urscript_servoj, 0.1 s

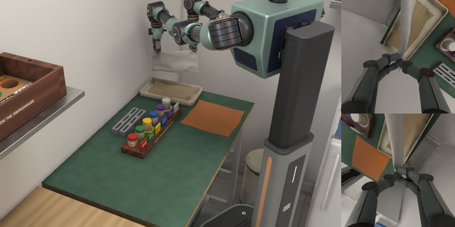R joints 58 -12 44 0 -113 40, 618 -99 247, -20 8 -98, 86 -47 -22, 0, tips 0 -5 142, 12 6 145, -12 4 144. L joints 65 -13 30 0 -87 -17, 709 68 248, 12 -12 -99, -87 47 -17, 0, tips 0 4 142, 12 -5 144, -12 -7 144. Torso joints 855. Base. Camera -873 1196 1106, 67 -52 -54, -60 -80 2
servoj([1.0040, -0.2126, 0.7685, 0.0042, -1.9650, 0.6922]) # right
rq_move(255) # right
set_thumb([0.000, -0.005, 0.142]) # right
set_index([0.012, 0.006, 0.145]) # right
set_middle([-0.012, 0.004, 0.144]) # right
servoj([1.1362, -0.2330, 0.5210, -0.0032, -1.5185, -0.2993]) # left
rq_move(255) # left
set_thumb([0.000, 0.004, 0.142]) # left
set_index([0.012, -0.005, 0.144]) # left
set_middle([-0.012, -0.007, 0.144]) # left
set_torso([0.855])
set_base([0.000, 0.000, 0.0000])

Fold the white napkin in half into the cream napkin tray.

servoj([1.0248, -0.2040, 0.7245, 0.0357, -1.9675, 0.7772]) # right
set_thumb([0.000, 0.011, 0.133]) # right
set_index([0.012, -0.008, 0.138]) # right
set_middle([-0.012, -0.005, 0.139]) # right
servoj([1.1278, -0.2359, 0.5253, 0.0064, -1.4656, -0.3816]) # left
set_thumb([0.000, -0.009, 0.134]) # left
set_index([0.012, 0.007, 0.138]) # left
set_middle([-0.012, 0.006, 0.138]) # left
